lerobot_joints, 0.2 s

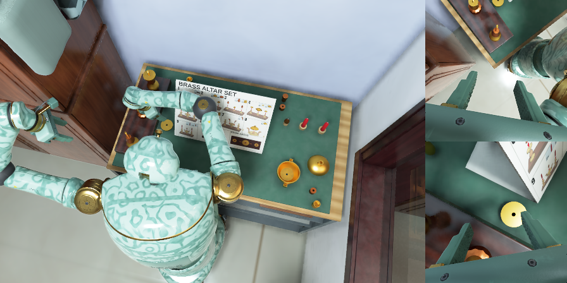R joints 112 -7 -96 74 -141 128 101, 540 35 114, 14 -33 -93, -92 -39 0, 75. L joints 145 73 -66 114 -112 158 -72, 342 312 410, 13 -29 -95, -92 -39 -1, 58. Torso joints 163. Base. Camera -115 -197 1444, 35 0 -94, -6 -100 -2
{"right_j1.pos": 112.2, "right_j2.pos": -7.0, "right_j3.pos": -96.1, "right_j4.pos": 73.6, "right_j5.pos": -141.0, "right_j6.pos": 128.5, "right_j7.pos": 100.6, "right_grip.pos": 68, "left_j1.pos": 145.0, "left_j2.pos": 73.0, "left_j3.pos": -65.9, "left_j4.pos": 114.3, "left_j5.pos": -112.0, "left_j6.pos": 158.3, "left_j7.pos": -71.5, "left_grip.pos": 52, "t1.pos": 163.4, "forward.pos": 0.0, "left.pos": 0.0, "turn_left.pos": 0.0}

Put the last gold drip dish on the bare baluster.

{"right_j1.pos": 110.1, "right_j2.pos": -6.0, "right_j3.pos": -97.2, "right_j4.pos": 75.5, "right_j5.pos": -139.4, "right_j6.pos": 128.2, "right_j7.pos": 111.7, "right_grip.pos": 68, "left_j1.pos": 144.8, "left_j2.pos": 73.1, "left_j3.pos": -65.9, "left_j4.pos": 114.4, "left_j5.pos": -111.9, "left_j6.pos": 158.1, "left_j7.pos": -71.4, "left_grip.pos": 52, "t1.pos": 164.0, "forward.pos": 0.0, "left.pos": 0.1, "turn_left.pos": 0.0}
